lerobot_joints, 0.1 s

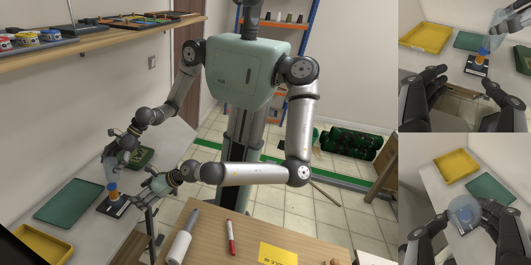R joints 0 24 -17 123 15 -78 112, 571 -269 225, 68 -15 -72, -21 -98 0, 50, tips 0 -34 144, 23 30 146, 0 34 147, -23 30 146. L joints 38 22 -54 92 -42 -25 139, 581 -99 188, 37 -70 -61, -89 -47 1, 66, tips 0 42 145, 23 -41 146, 0 -41 146, -23 -41 146. Torso joints 893. Base. Camera 937 374 827, -70 -46 -54, -58 82 6
{"right_j1.pos": 0.0, "right_j2.pos": 23.7, "right_j3.pos": -16.7, "right_j4.pos": 123.2, "right_j5.pos": 15.2, "right_j6.pos": -78.3, "right_j7.pos": 112.4, "right_grip.pos": 40, "right_thumb_x.pos": 0.0, "right_thumb_y.pos": -33.5, "right_thumb_z.pos": 144.5, "right_index_x.pos": 23.0, "right_index_y.pos": 29.6, "right_index_z.pos": 146.4, "right_middle_x.pos": 0.0, "right_middle_y.pos": 34.4, "right_middle_z.pos": 146.8, "right_ring_x.pos": -23.0, "right_ring_y.pos": 30.3, "right_ring_z.pos": 146.3, "left_j1.pos": 37.8, "left_j2.pos": 21.9, "left_j3.pos": -53.9, "left_j4.pos": 92.3, "left_j5.pos": -41.9, "left_j6.pos": -24.9, "left_j7.pos": 139.3, "left_grip.pos": 52, "left_thumb_x.pos": 0.0, "left_thumb_y.pos": 42.5, "left_thumb_z.pos": 144.6, "left_index_x.pos": 23.0, "left_index_y.pos": -41.0, "left_index_z.pos": 146.2, "left_middle_x.pos": 0.0, "left_middle_y.pos": -41.0, "left_middle_z.pos": 146.2, "left_ring_x.pos": -23.0, "left_ring_y.pos": -41.0, "left_ring_z.pos": 146.2, "t1.pos": 893.1, "forward.pos": 0.0, "left.pos": 0.0, "turn_left.pos": 0.0}

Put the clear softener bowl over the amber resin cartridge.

{"right_j1.pos": -0.1, "right_j2.pos": 24.2, "right_j3.pos": -18.0, "right_j4.pos": 122.1, "right_j5.pos": 16.1, "right_j6.pos": -76.8, "right_j7.pos": 113.0, "right_grip.pos": 28, "right_thumb_x.pos": 0.0, "right_thumb_y.pos": -16.5, "right_thumb_z.pos": 140.5, "right_index_x.pos": 23.0, "right_index_y.pos": 22.4, "right_index_z.pos": 145.2, "right_middle_x.pos": 0.0, "right_middle_y.pos": 21.5, "right_middle_z.pos": 143.9, "right_ring_x.pos": -23.0, "right_ring_y.pos": 22.3, "right_ring_z.pos": 144.4, "left_j1.pos": 37.7, "left_j2.pos": 22.0, "left_j3.pos": -53.9, "left_j4.pos": 92.5, "left_j5.pos": -41.9, "left_j6.pos": -24.9, "left_j7.pos": 139.3, "left_grip.pos": 52, "left_thumb_x.pos": 0.0, "left_thumb_y.pos": 42.7, "left_thumb_z.pos": 144.5, "left_index_x.pos": 23.0, "left_index_y.pos": -40.6, "left_index_z.pos": 146.5, "left_middle_x.pos": 0.0, "left_middle_y.pos": -40.6, "left_middle_z.pos": 146.5, "left_ring_x.pos": -23.0, "left_ring_y.pos": -40.6, "left_ring_z.pos": 146.5, "t1.pos": 893.1, "forward.pos": -0.3, "left.pos": 0.0, "turn_left.pos": 0.0}
